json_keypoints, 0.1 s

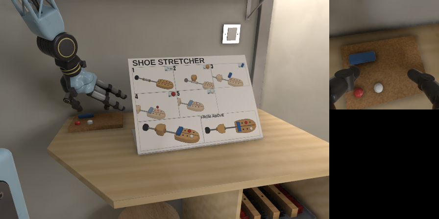R 851 81 78, 52 -9 -85, -5 -100 7, 85, tips 0 -55 176, 30 125 157, 0 53 178, -30 125 157. Base. Camera 68 -206 318, 95 1 -31, 0 -100 -1
{"arm": {"points": [788.6, 92.0, 179.2, 854.1, 133.9, 73.7, 848.8, 29.0, 81.3], "thumb": [0.0, -55.4, 175.7], "index": [30.3, 124.6, 156.9], "middle": [0.0, 53.2, 178.4], "ring": [-30.3, 124.6, 156.9]}, "base": [0.0, 0.0, 0.000]}

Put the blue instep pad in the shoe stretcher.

{"arm": {"points": [791.8, 99.4, 183.0, 854.0, 150.9, 79.7, 860.0, 45.4, 84.9], "thumb": [0.0, -56.0, 175.7], "index": [30.3, 125.0, 157.2], "middle": [0.0, 53.3, 178.4], "ring": [-30.3, 125.0, 157.2]}, "base": [-0.1, 0.0, 0.000]}
